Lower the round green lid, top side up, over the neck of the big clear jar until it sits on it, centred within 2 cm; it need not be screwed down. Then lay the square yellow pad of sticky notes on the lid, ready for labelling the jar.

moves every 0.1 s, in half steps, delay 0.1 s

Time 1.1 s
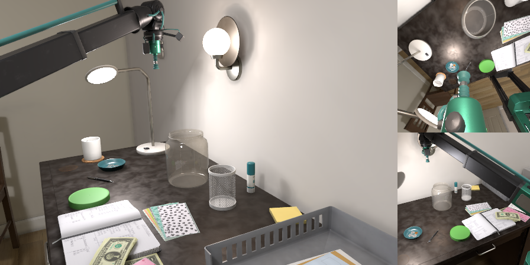C515 R463516549500600500523500403040e449476531

hold
R491510492
R479528481
R464548467500504500500
R452566456500508500500
R447572450500512500500
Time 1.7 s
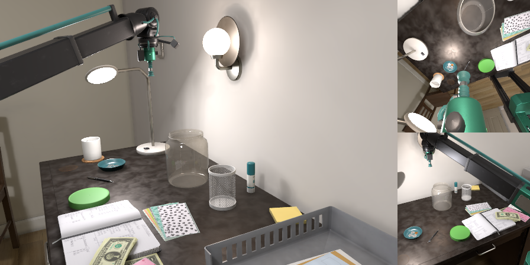C515 R458524544500600500521500402040e444481527

R447572450500516500500
R447574450500520500500
R445574452500524500500
R444572451500526500500
R444574451500526500500
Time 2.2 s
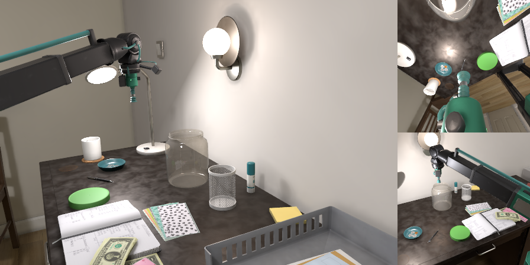C515 R443544530500600500503500400040e430500513

R445574449500526500500
R448572451500526500500
R447572453500524500500
R445576452500520500500
R448574451500516500500
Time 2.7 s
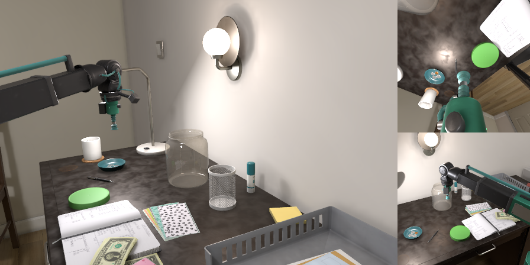C515 R428564517500600500480500402040e415518498

R447576450500514500500
R447578453500508500500
R449578454
R454580458
R458582462
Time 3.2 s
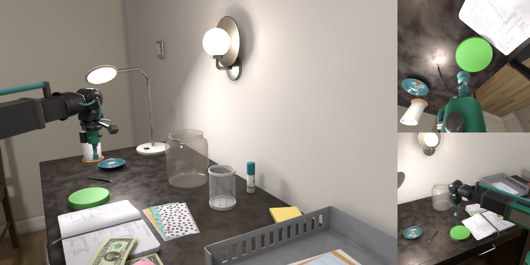C515 R414586504501600500472500404040e401536485

R470568473502502501500
R482552483
R493530493500500500500
hold
hold
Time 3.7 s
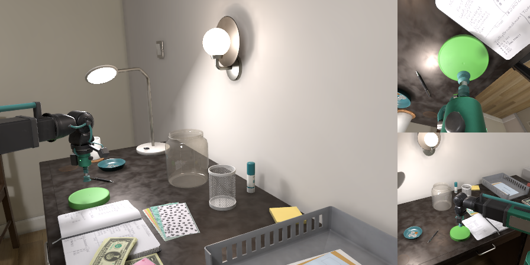C515 R408600499500600500471500404040e394550478

hold
hold
R499522502
R498544503500500500460
R498552503
R499548502
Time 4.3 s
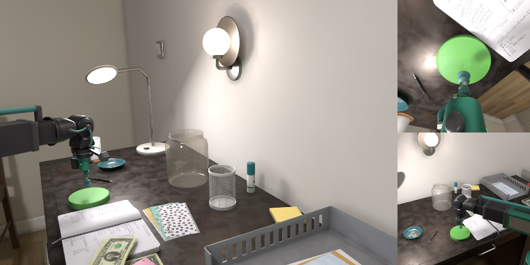C515 R408604499500600500471500404040e394554479

R500540500
R500528500
R501514498
R501502498
R500486500
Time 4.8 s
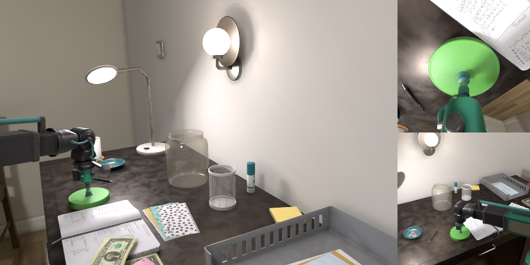C515 R408613500500600500471500404000e394561479

R504466501
R517444507
R533430515
R549426520
R557428523
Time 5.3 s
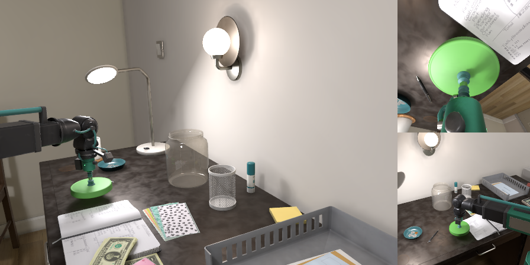C515 R412602501500600500471500404000e397552481

R562432526
R566434527
R566438527
R562442526
R547458519
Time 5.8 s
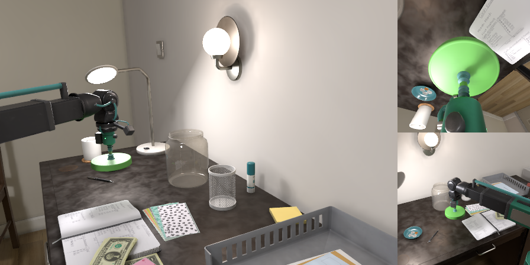C515 R429583508500600500471500404000e413536489

R533472512
R517484507
hold
hold
hold
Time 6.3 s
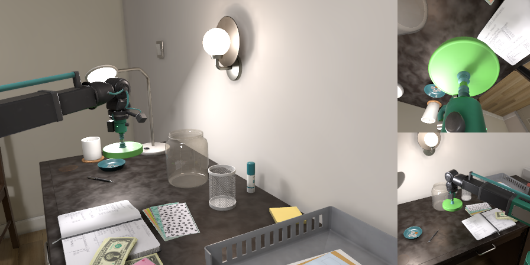C515 R436576511500600500471500404000e420530492

R521482509
R544462520
R565448529
R579440533
R587440536
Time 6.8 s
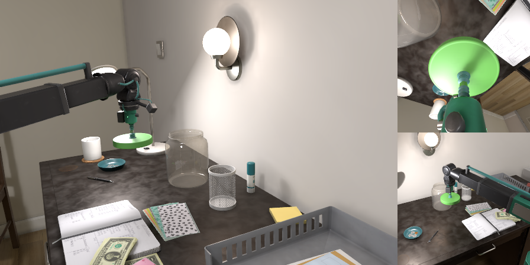C515 R447568516500600500471500404000e428524496

R588446537
R591454536
R594464538
R598484541
R597504538
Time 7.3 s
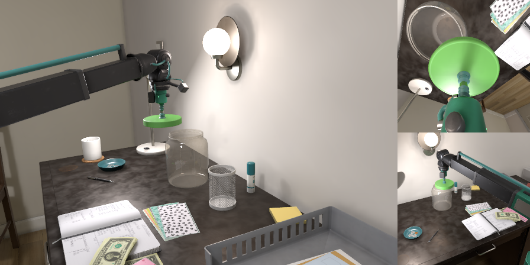C515 R472555526500600500471500404000e452512508

R580532531
R557550523
R530552513
R509542504
R500534500
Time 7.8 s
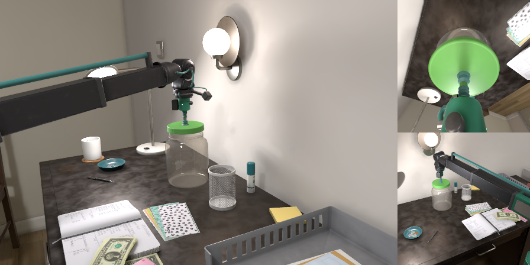C515 R488565533500600500471500404000e470519516

R498530499
R500518500
hold
hold
R500504500500500500530
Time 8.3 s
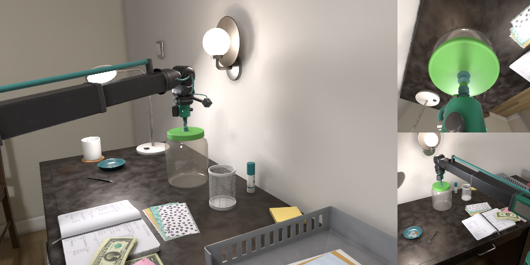C515 R488570533500600500471500404000e470524516

hold
hold
hold
hold
hold
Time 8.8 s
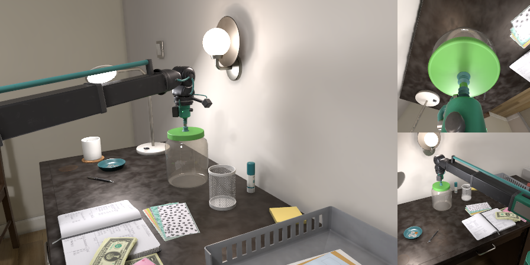C515 R488570533500600500471500404040e470525515

R500498500
R500496500
R503484495
R510466488
R530462469
R552472446
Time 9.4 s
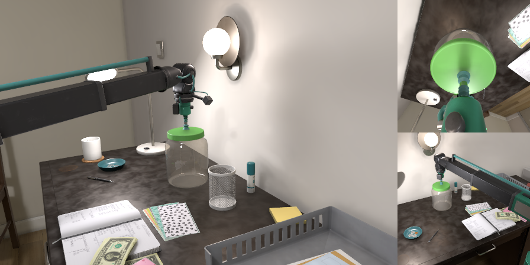C515 R489567532500600500471500404040e471521514

R571488429
R574502424
R574514424
R575520423
R574526424
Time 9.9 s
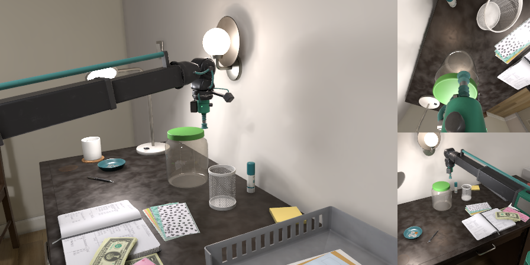C515 R506564514500600500471500404040e486519499

R570530426
R569534428
R568540430
R570546431
R570546431
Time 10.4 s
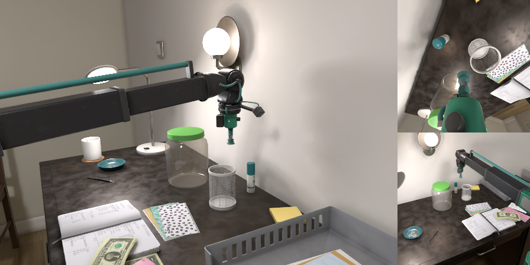C515 R526573494500600500471500404040e504527481

R570546431
R567546431
R567548434
R567550434
R565554435
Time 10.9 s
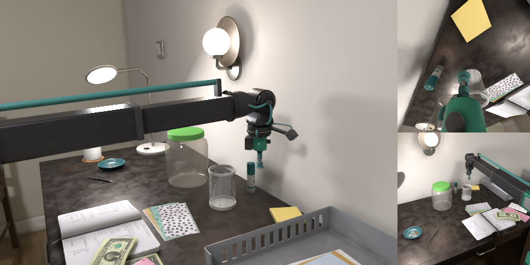C515 R545586475500600500471500404040e522539465

R560556441
R548554453
R529546471
R512528486
hold
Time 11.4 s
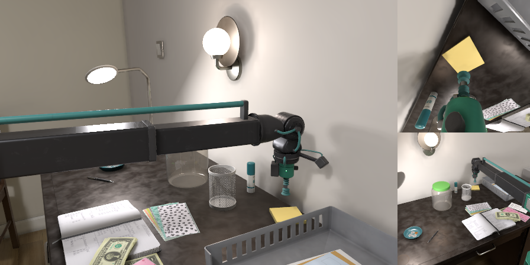C515 R559600461500600500471500404040e535551453

R500502500
hold
hold
R502522501
R503542499500500500460
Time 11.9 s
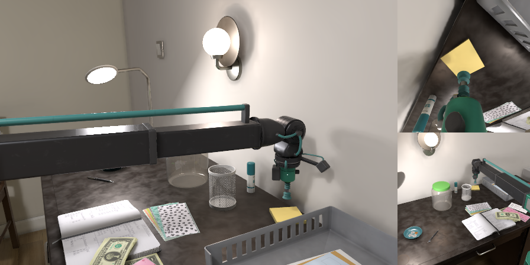C515 R559602461500600500471500404040e536553452

R503552499
R500546500
R500538500
R500526500
R500514500
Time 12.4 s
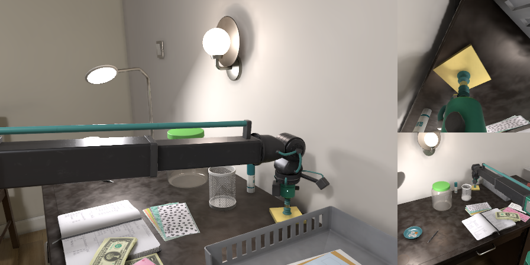C515 R560614461500600500471500404000e536563452

R500504500
R500492500
R499472502
R487448508
R477434516
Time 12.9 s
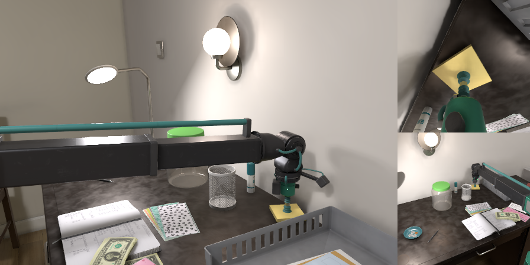C515 R559611461500600500471500404000e536562452

R467434524
R462440528
R468456522
R479472517
R491486511
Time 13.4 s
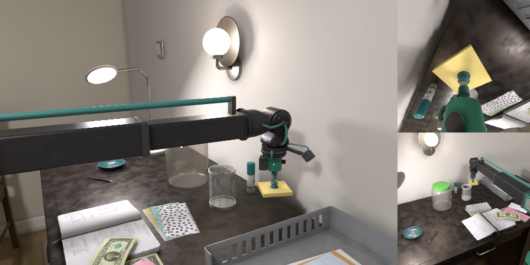C515 R551596467500600500471500404000e528548457

hold
hold
R501500498
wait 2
R489480517
R477460538
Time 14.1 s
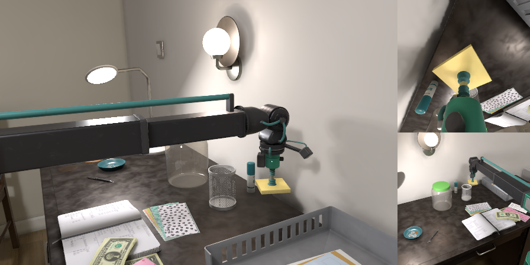C515 R550595468500600500471500404000e527546458

R465444553
R455438561
R447436566
R443442565
R440444566
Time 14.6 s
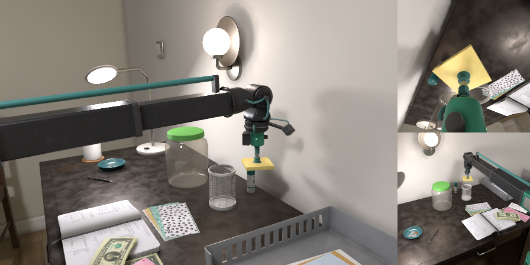C515 R540581482500600500471500404000e518534471

R437448564
R435448565
R434450564
R432452567
R430454566
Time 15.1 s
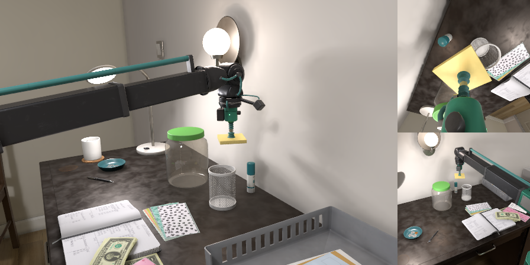C515 R523566500500600500471500404000e501521486

R430460566
R430466566
R429472568
R425482570
R426504569
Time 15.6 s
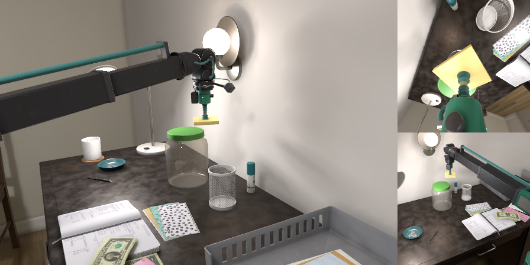C515 R503556518501600500471500404000e484511503

R434526564
R453544546
R475552524
R489546509
R498532503
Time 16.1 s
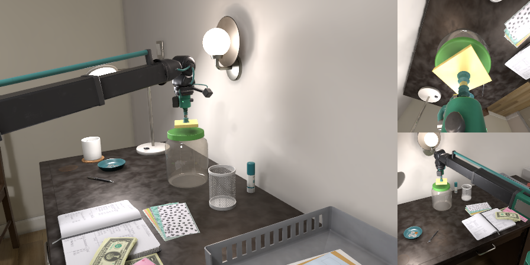C515 R488563532500600500471500404000e470518515

R500514500
hold
hold
R500502500500500500530
hold
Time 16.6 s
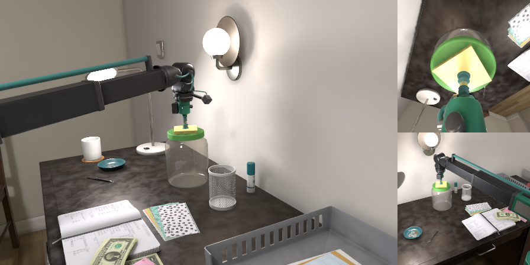C515 R488567532500600500471500404000e470522515

hold
hold
hold
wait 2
R500496500
R501490498
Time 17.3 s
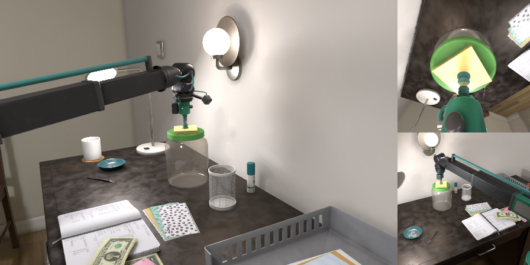C515 R488568532500600500471500404040e470522515

R498468496
R491446492
R473428475
R457424460
R452438454
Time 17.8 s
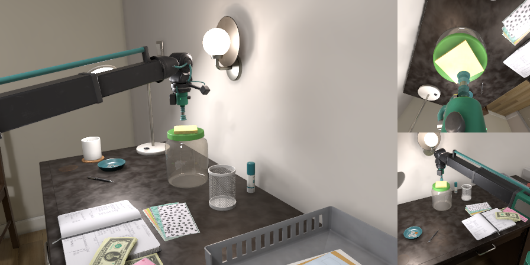C515 R485557530500600500471500404040e467513513

R460462462
R478484478
R493496493
hold
hold
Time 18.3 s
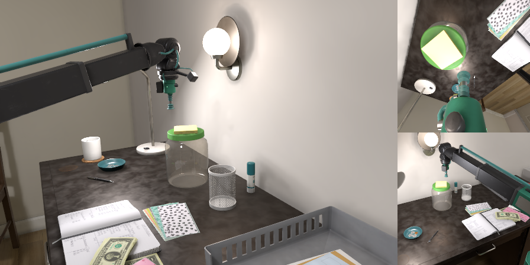C515 R477548522500600500471500404040e459504505

hold
hold
hold
hold
hold
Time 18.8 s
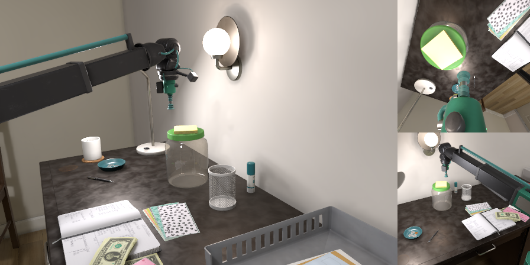C515 R477548522500600500471500404040e459505505

hold
hold
hold
hold
hold
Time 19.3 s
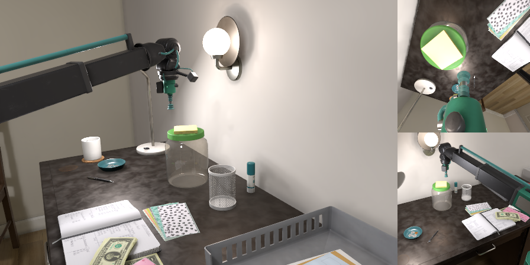C515 R477548522500600500471500404040e459505505

done
